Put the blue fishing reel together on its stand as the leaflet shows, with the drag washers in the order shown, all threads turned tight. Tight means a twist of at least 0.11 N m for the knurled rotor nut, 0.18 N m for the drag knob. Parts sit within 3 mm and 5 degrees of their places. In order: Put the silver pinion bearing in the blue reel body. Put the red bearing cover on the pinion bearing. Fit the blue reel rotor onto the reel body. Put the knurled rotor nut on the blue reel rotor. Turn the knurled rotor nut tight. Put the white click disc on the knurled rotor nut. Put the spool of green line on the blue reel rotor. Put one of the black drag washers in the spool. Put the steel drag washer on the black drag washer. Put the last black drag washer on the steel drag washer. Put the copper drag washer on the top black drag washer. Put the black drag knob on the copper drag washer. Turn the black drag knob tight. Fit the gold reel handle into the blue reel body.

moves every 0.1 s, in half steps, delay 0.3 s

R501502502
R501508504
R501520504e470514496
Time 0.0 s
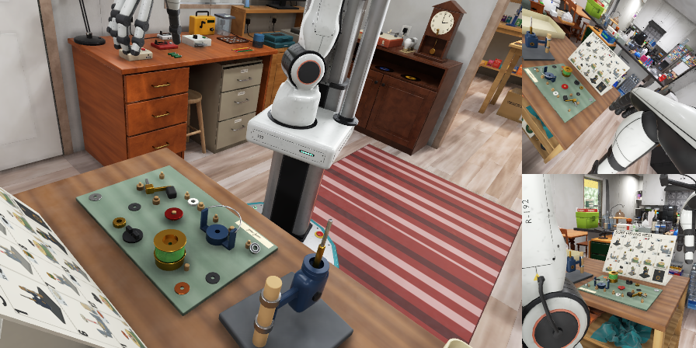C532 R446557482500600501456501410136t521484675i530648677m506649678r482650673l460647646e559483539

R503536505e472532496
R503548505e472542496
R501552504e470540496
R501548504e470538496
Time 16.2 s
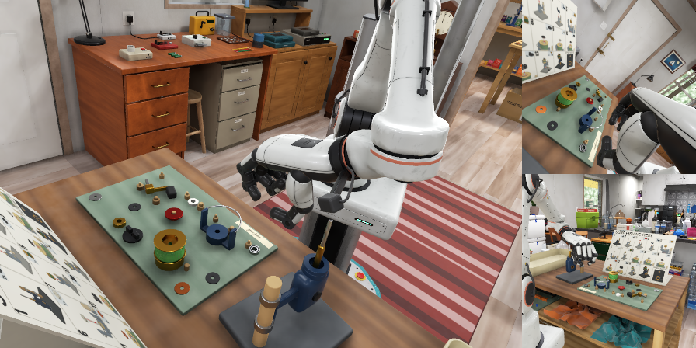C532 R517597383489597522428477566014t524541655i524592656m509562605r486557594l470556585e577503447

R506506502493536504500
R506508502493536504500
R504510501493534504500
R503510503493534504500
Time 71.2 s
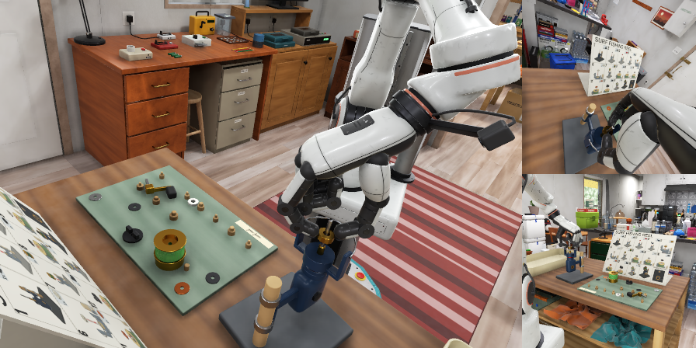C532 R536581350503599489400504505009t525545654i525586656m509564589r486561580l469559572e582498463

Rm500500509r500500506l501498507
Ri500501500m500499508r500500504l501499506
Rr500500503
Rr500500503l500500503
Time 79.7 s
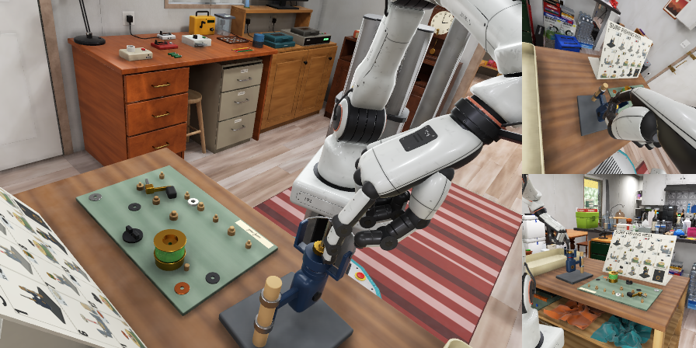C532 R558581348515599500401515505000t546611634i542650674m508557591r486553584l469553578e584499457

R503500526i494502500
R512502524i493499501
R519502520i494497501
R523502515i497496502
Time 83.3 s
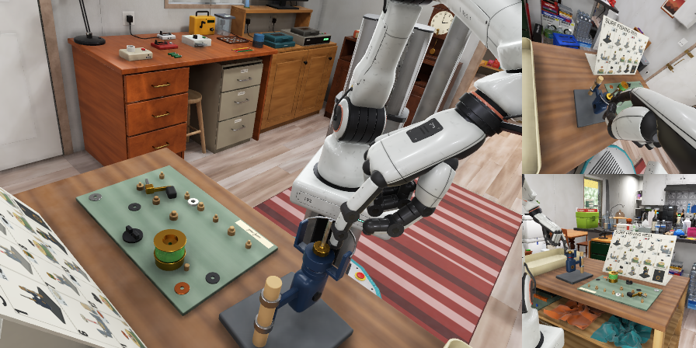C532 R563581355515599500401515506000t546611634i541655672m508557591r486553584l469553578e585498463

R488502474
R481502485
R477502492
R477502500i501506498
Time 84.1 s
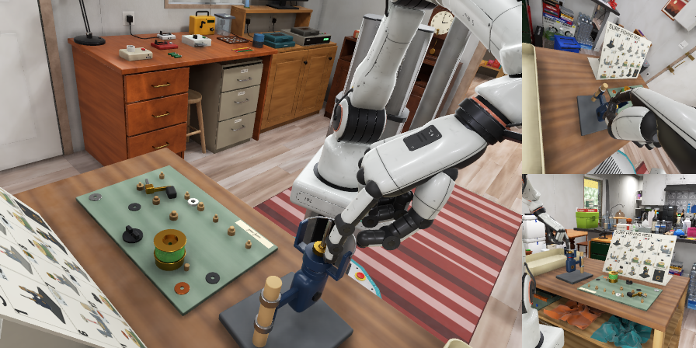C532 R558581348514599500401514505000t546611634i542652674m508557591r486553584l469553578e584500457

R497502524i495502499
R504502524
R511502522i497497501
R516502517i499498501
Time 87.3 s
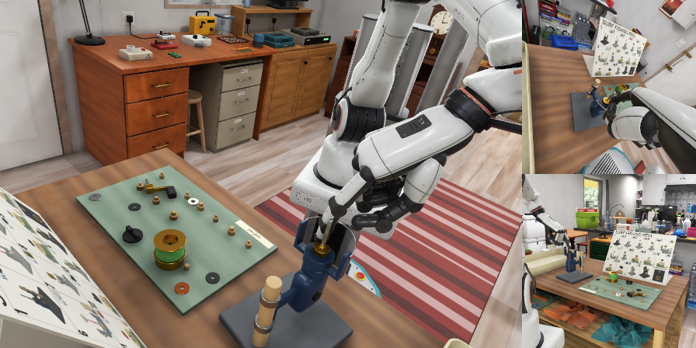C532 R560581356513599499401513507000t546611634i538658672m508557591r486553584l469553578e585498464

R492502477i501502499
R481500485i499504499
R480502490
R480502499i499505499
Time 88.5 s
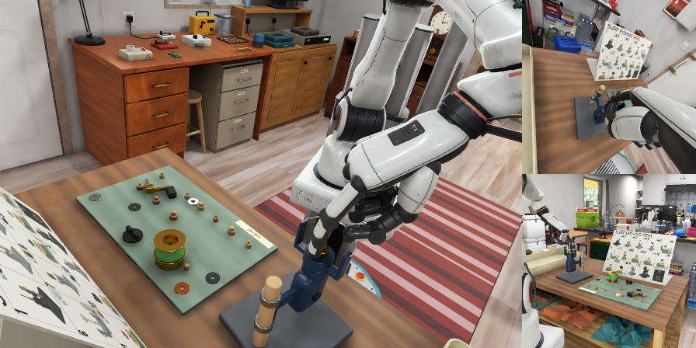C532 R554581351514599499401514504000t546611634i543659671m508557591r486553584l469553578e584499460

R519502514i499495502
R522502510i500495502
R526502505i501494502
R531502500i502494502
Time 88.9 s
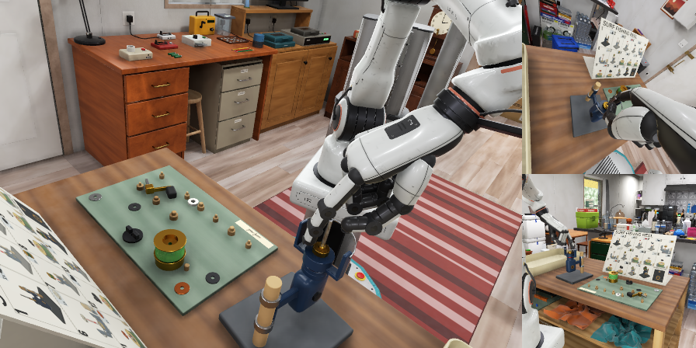C532 R555581355514599499401514506000t546611634i539662670m508557591r486553584l469553578e584498463

R534502497i503493503
R524502496i503494502
Ri502498501
R504502501i500502499
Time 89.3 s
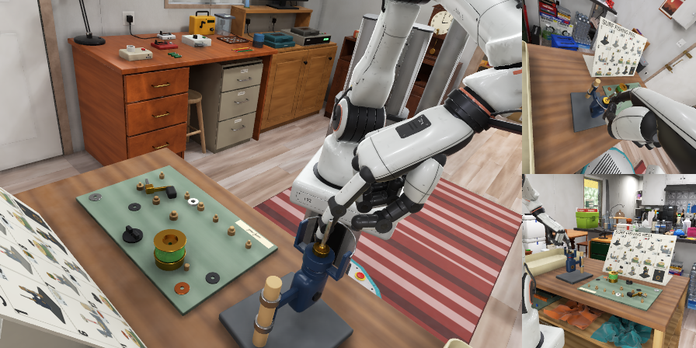C532 R560581356513599499401513506000t546611634i538658671m508557591r486553584l469553578e585498464

Ri500503499
R504500499
R508500488
R511502476500498500500
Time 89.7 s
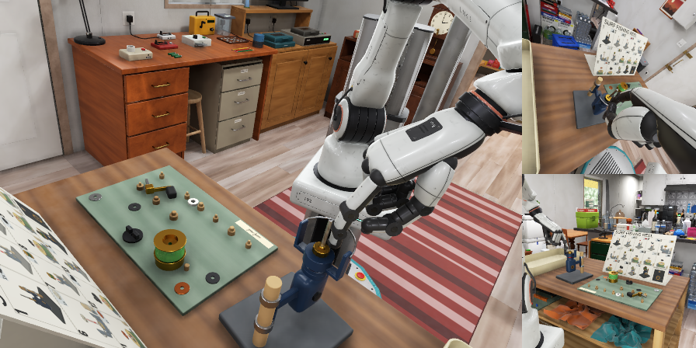C532 R562581355514599499401514506000t546611634i541654673m508557591r486553584l469553578e585498463

R504504472
R490502475
R481500485
R477500492
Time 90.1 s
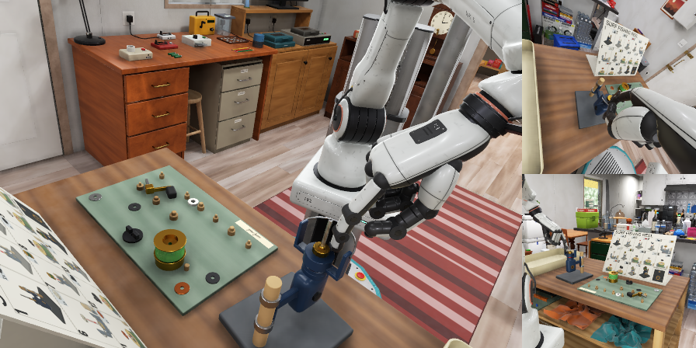C532 R563581353514599499401514505000t546611634i541656672m508557591r486553584l469553578e585499461

R479502500i500503499
R479502507
R482502512i499506498
R485502517
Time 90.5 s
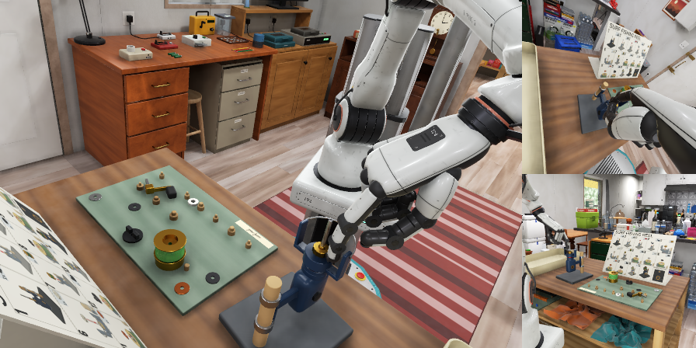C532 R560581348514599500401514505000t546611634i541653673m508557591r486553584l469553578e585500457

R492502523i497506498
R497502524i496503499
R506502524i495500500
R510502524i495497501
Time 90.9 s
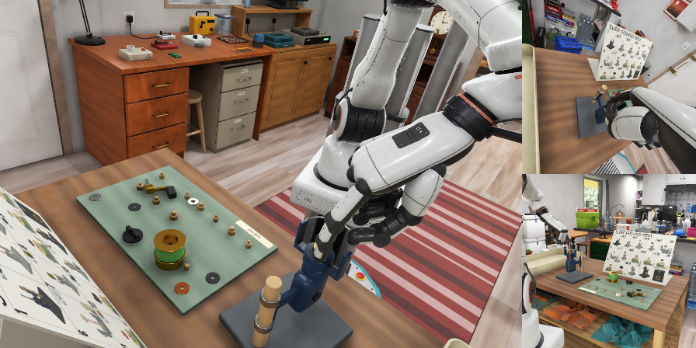C532 R555581349514599499401514504000t546611634i544657672m508557591r486553584l469553578e584499459

R517502519i497495502
R522502517i499495502
R524502511i501495502
R528504506i501494503
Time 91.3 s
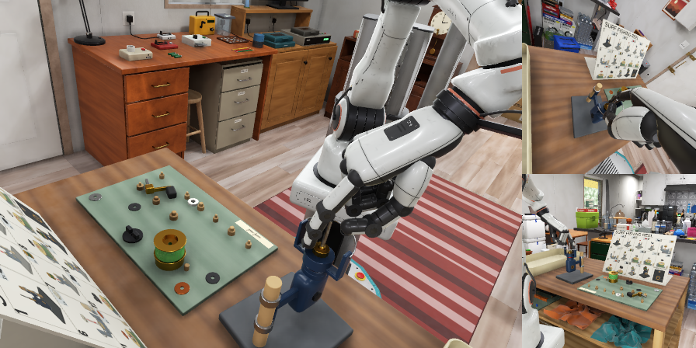C532 R554581354514599499401514504000t546611634i539662670m508557591r486553584l469553578e584498463

R533504501i502493503
R536504497i502491503
R526504497i503492503
Ri502498501
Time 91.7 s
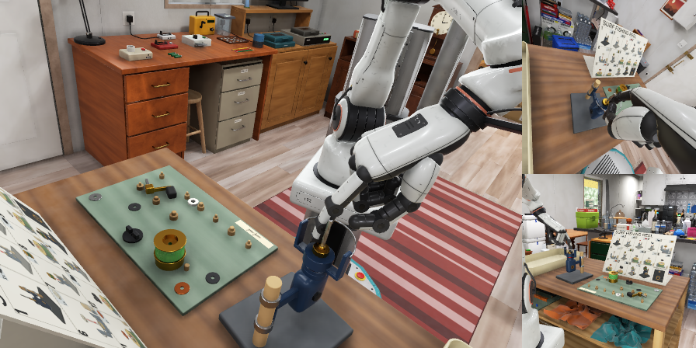C532 R558581356513599499401513505000t546611634i538661670m508557591r486553584l469553578e584498465

Ri501503499
hold
R504500501
R504494501
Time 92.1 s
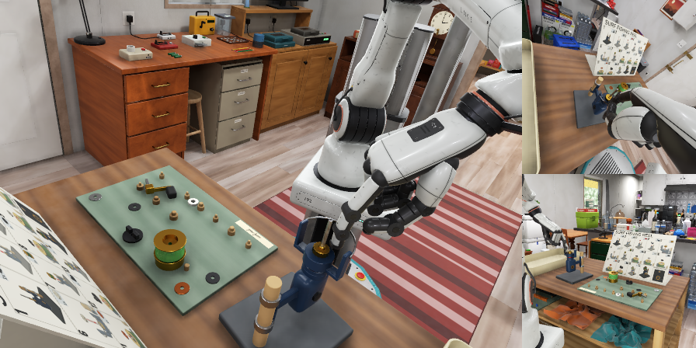C532 R563581355513599499401513505000t546611634i541652674m508557591r486553584l469553578e585498464

R504484501
R504468501
R504456501
R504444501
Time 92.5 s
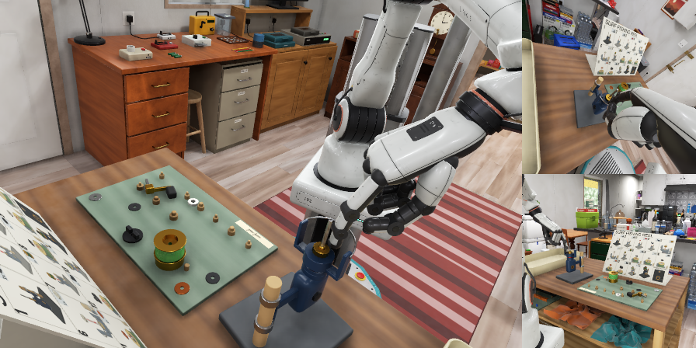C532 R563581355514599499401514505000t546611634i541655673m508557591r486553584l469553578e585498464

R504434501
R504436501
R504448501
R504472501
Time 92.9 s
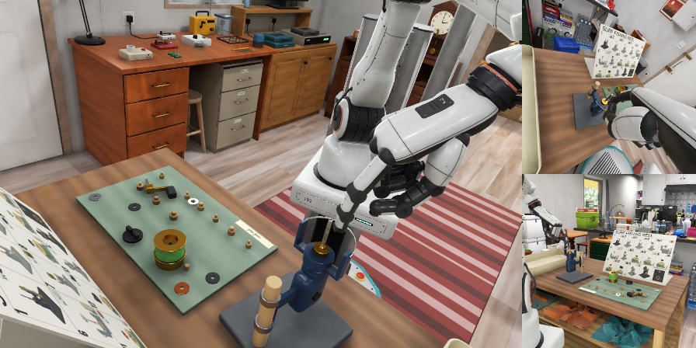C532 R563571355514599499401514505000t546611634i541655673m508557591r486553584l469553578e585498465

hold
R504504501500500500500
hold
hold
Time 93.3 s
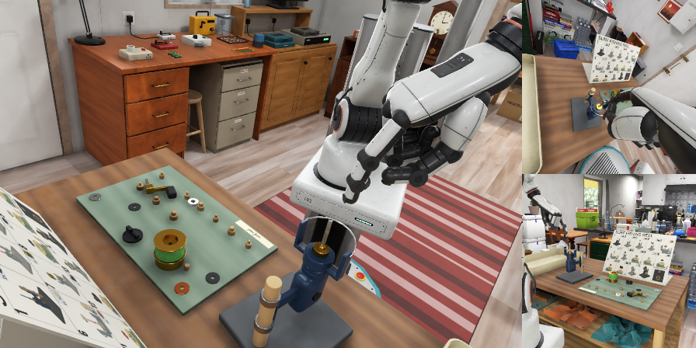C532 R563560355514599499401514505000t546611634i541655673m508557591r486553584l469553578e585498465

hold
Rt500491512i498500501m500499506
Rt496463533i496497503m500500532r500501502
Rt486411545i494491505m500536574r500500502l500500502
Rt481397530i494492504m501582576r500502506l501500502
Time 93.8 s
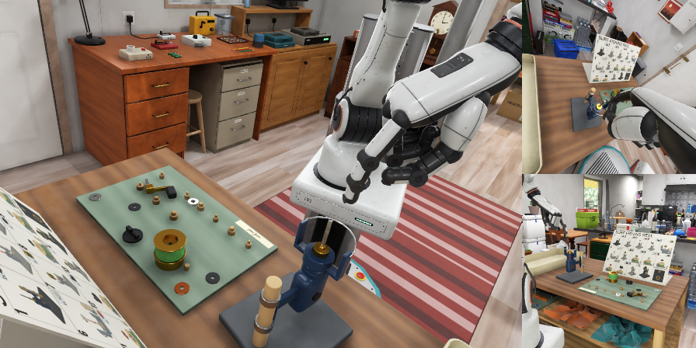C532 R563560355514599499401514505000t546610634i541655673m508557591r486553584l469553578e585498465

Rt481421508i496496502m501579547l501502506
Rt487455494m501547511r500501504
Ri500501500m501523500r500501502
Rr500501502l500501502
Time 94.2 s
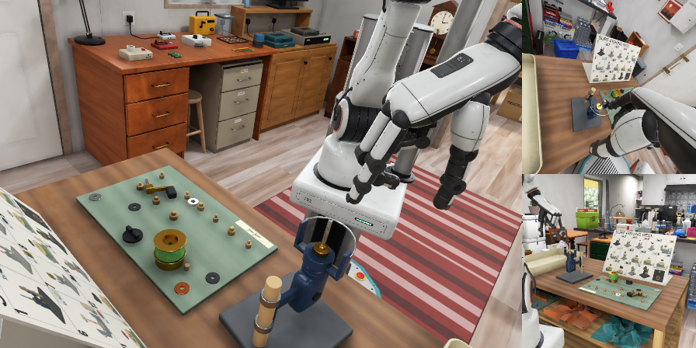C532 R563560355514599499401514505095t531514681i534648677m508612676r486554588l469553580e585498465

Rr500501502
Rt500503501i500498501m500497500r500501503
R498500501499492502500t500509501i500493500m500490499
R490500499499486502500t500514501i500489500m500489499
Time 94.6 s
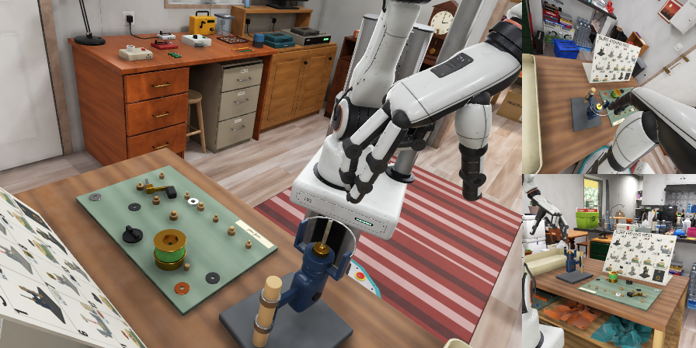C532 R563560355514599499401514505136t521484675i534647678m509648678r486556591l469555584e585498465

R484500500498480501500t500513501i500489500m500489500
R478500498497474503500t500511500i500489500m500487501
R474498497496468505500t500512500i500488500m500487500
R470498496496466505500t500510500i500489500m500488500
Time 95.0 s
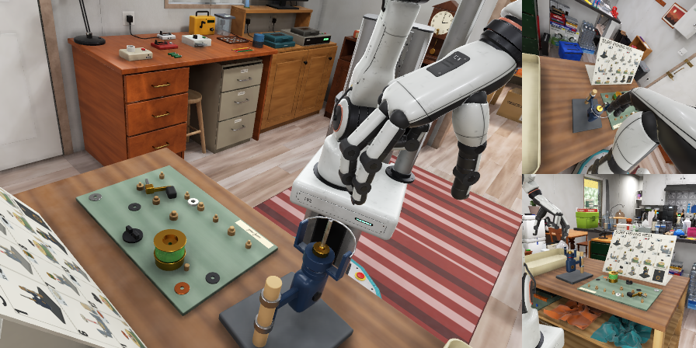C532 R561560355513599500401513498120t522496677i533637678m509638677r486557594l469556585e585498466

R470500496496466505500t500511500i500489500m500488500
R469500498496466507500t500510500i500489500m500488500
R469498498494466507500t500509500i500489500m500488500
R469498498495466505500t500509500i500488500m500488500
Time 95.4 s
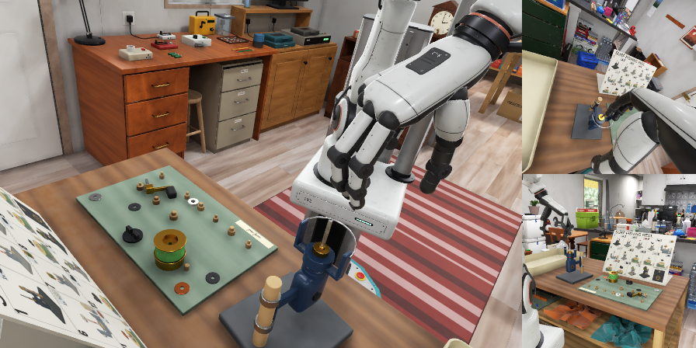C532 R554560354511599502404511474091t522510677i533622678m509622678r486557594l469556585e584497471

R469498498496466505500t500509500i500488500m500488500
R470498496496466505500t500510500i500487500m500488500
R470500496495466505500t500510500i500487500m500488500
R469500498495466505500t500510500i500487500m500488500
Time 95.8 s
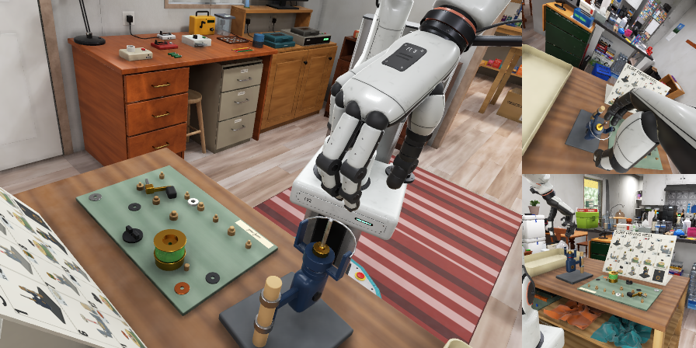C532 R546560353507600503414508450063t522522677i533607678m509606678r486557594l469556585e584497477

R469498498495466505500t500511500i500487500m500488500
R471498498495468505500t500512500i500494500m500494500
R474500497495472505500t500512500i500495500m500496500
R480500499496476505500t500503499i500497499m500497499
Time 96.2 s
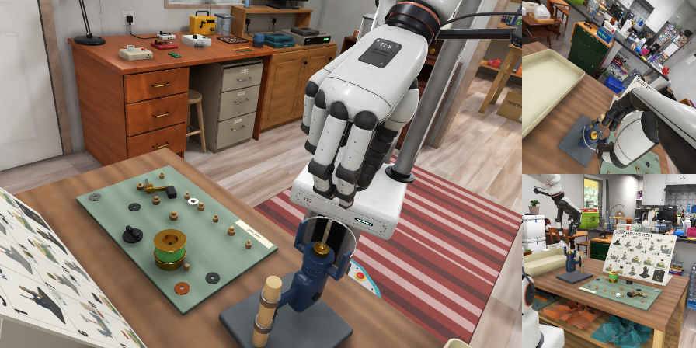C532 R539559352504600502430504429034t522534677i533590678m509590678r486557594l469556585e585497480

R485500500497482503500t501509497i499493498m500493498r500501497l501500497
R492500500497488503500t500501500i500499500m500499500r500501500l501500500
R498500501498494501500t500508498i500498499m500498499r500500499l501500499
Rt500512497i499496498m500496498r500500496l500500497
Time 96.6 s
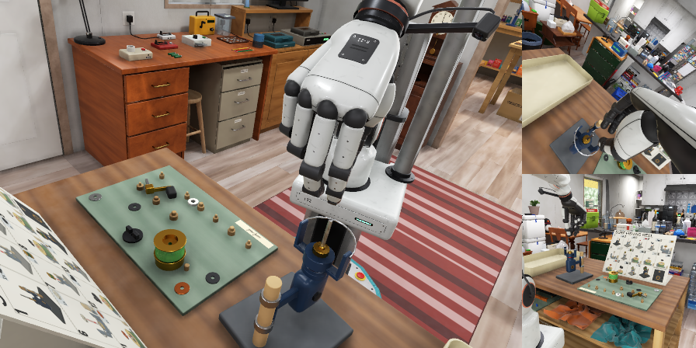C532 R533559351501600501446501416016t522546676i533583678m509583678r486557594l469556585e585497481

Rt499498501i500502501m500502501r500500501l500500501
R504502501t500498501i500501501m500501501r499500501l500500501
Rt499493503i501505502m500505502r499500503l500500502
Ri501502500l500500501
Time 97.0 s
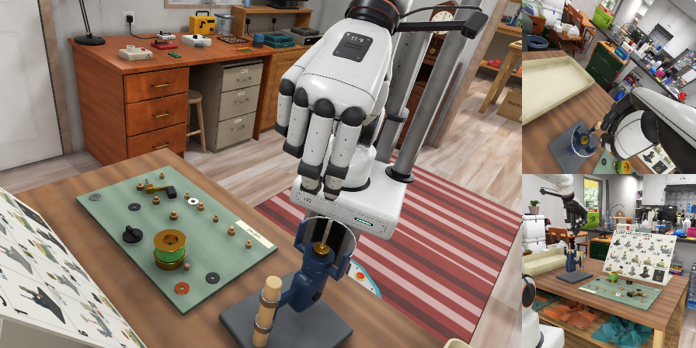C532 R532559351500600500450500414000t522557674i533578676m509579676r486557590l470556582e585497481

Rm500502500r500500501
hold
hold
hold
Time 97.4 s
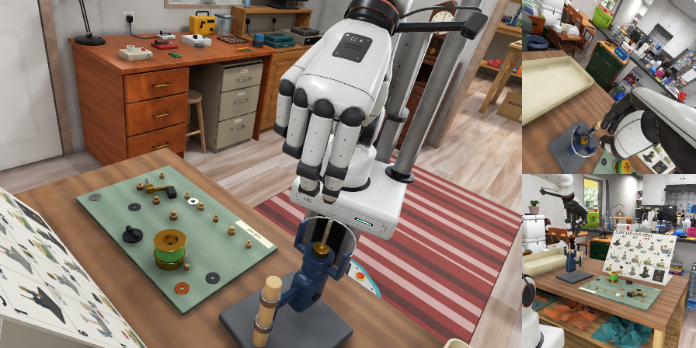C532 R531559351500600500450500414013t521549677i534583678m509584678r486557594l470556585e585497481

hold
R506502502
hold
R506500502
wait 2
R516516496
R527532493
R529544491
R524548494
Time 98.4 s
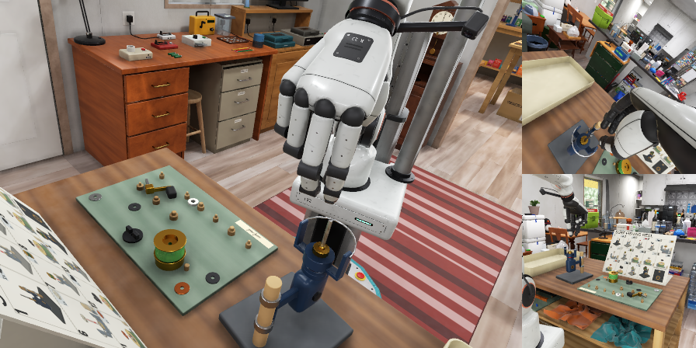C532 R532559351500600500449500414013t521549677i534583678m509584678r486557594l470556585e585497481

R515552498
R508552502
R503552503
R504546501
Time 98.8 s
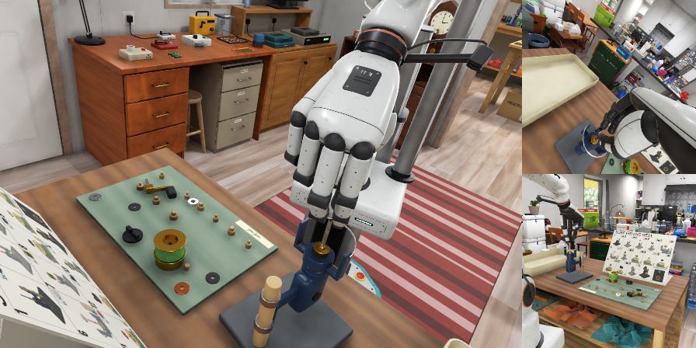C532 R537569349500600500450500414013t521549677i534583678m509584678r486557594l470556585e585497481

R504536501
R504524501
R504512501
R504504501
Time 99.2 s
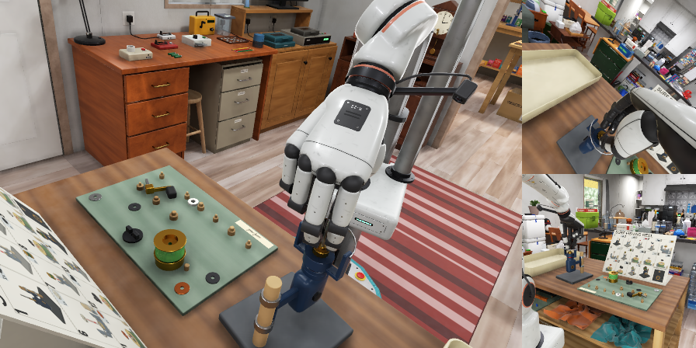C532 R537579349500600500450500414013t521549677i534583678m509584678r486557594l470556585e585497480

hold
hold
R504504501t500503499
R504510501t501507498i499498499m500498499r500500499l501500499
R504514501t500503499i500499500m500498500r500501500l501500500
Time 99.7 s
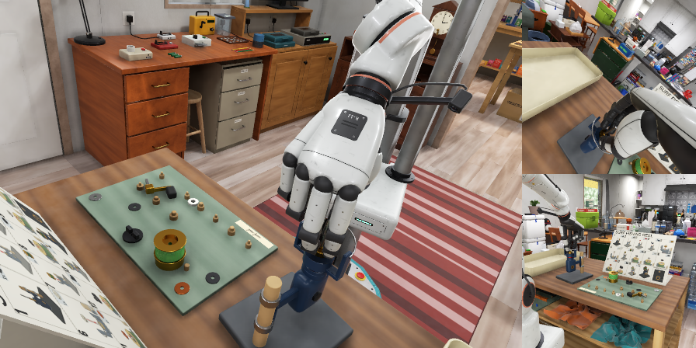C532 R537581349500600500450500414013t521549677i534583678m509584678r486557594l470556585e585497479

R505518504502500501500t500502499m500500501r500501500
R507520504t501507498i499497499m500498500r500500497l500500498
R507522504t502515495i498493497m500495498r500500496l500500496
R507526506t502515495i499493498r500500496l501500496
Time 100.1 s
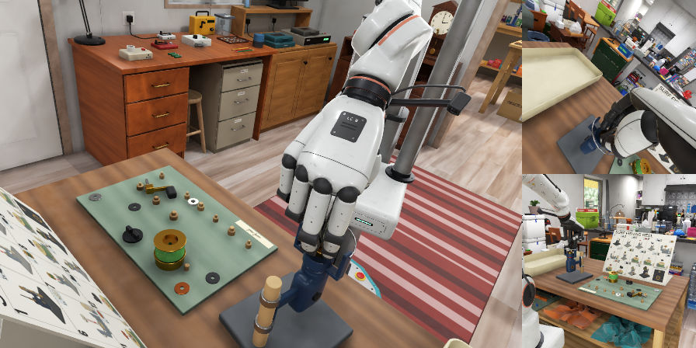C532 R536582349500600499450499414007t521554676i534582678m509582676r486557593l470556584e585497479

R507530504t501515495m500495499r500500496l501501496
R507534504t501515495i499496499m499494499r500500496l501501496
R507536504r500501496
Rt501514495r500501496l500501497
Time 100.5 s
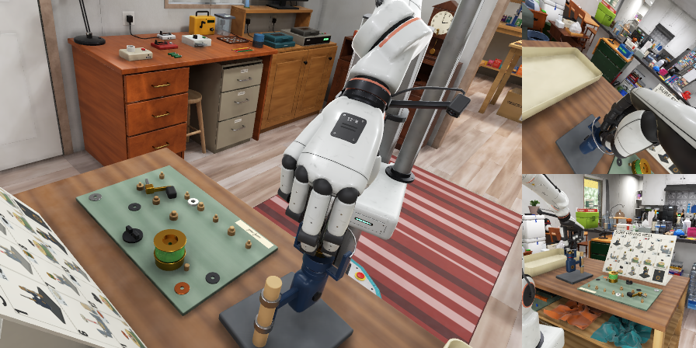C532 R536582349499600499450499413001t523557675i533577676m509581675r486557589l470556581e584497479

Rt501513496i500497499m500495500r500501496l500501497
Rt501512496i500498499r500501496l500501497
R507538504m500496500l500501497
R507538504503508497500t500511496r499502498
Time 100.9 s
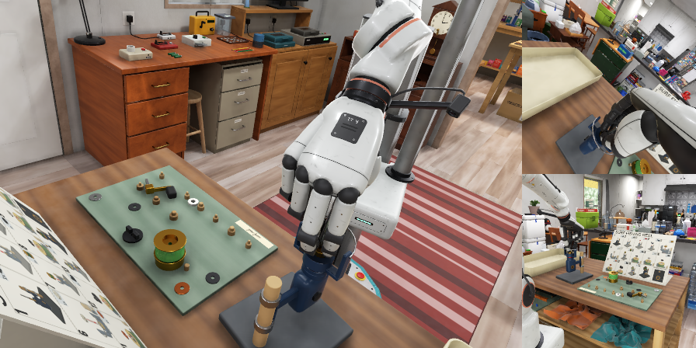C532 R536582349499600499450498413001t523557675i532577676m508580675r486558584l470558576e584497479

R507536504503518497500m500497500r499502498
R507536504504526499500l500501499
R507536504504528499500r500502499
R507538504503528497500t501513496m500496500
